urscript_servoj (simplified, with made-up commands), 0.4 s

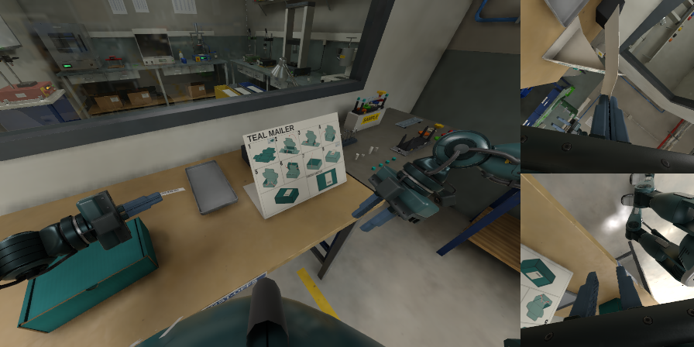R joints 117 73 -119 120 -61 67 -60, 361 -229 185, -7 47 -88, -99 -15 0, 26. L joints 87 102 -118 130 -144 -22 -32, 391 264 211, 72 -69 -9, 38 29 88, 0. Torso joints 449. Base. Head 2 40. Camera 114 3 527, 77 2 -64, 3 -100 0
right: servoj([2.0353, 1.2806, -2.0854, 2.0938, -1.0596, 1.1769, -1.0552])
right: rq_move(194)
left: servoj([1.5191, 1.7822, -2.0651, 2.2656, -2.5138, -0.3874, -0.5532])
left: rq_move(255)
set_torso([0.449])
set_base([0.000, 0.000, 0.0000])
set_head([0.0285, 0.6976])

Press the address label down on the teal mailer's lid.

right: servoj([2.0361, 1.2826, -2.0855, 2.0954, -1.0609, 1.1770, -1.0548])
left: servoj([1.5192, 1.7827, -2.0651, 2.2668, -2.5136, -0.3870, -0.5540])
set_base([-0.053, 0.054, 0.1258])
set_head([0.0287, 0.6964])
